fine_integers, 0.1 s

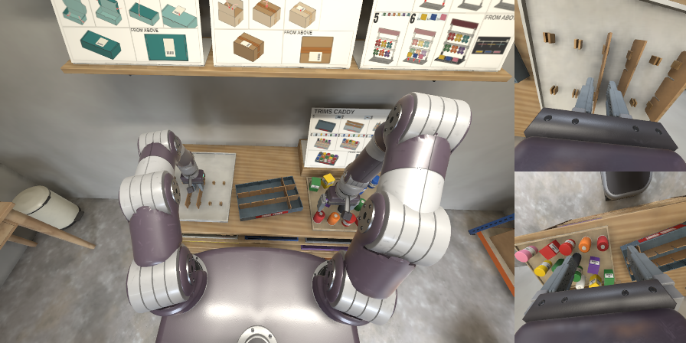R 344 -273 1048, 0 0 -100, 0 100 0, 94. L 495 310 901, 1 0 -100, -2 100 0, 26. Base. Camera 15 3 1754, 57 2 -82, 4 -100 0
34431,-27256,104766,3,-31399,8,9400,49537,31017,90079,-266,31306,-20,2573,0,0,0

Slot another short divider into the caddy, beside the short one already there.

34447,-27232,104769,2,-31411,11,9400,49640,30930,87880,-130,31317,-23,2573,1,0,0
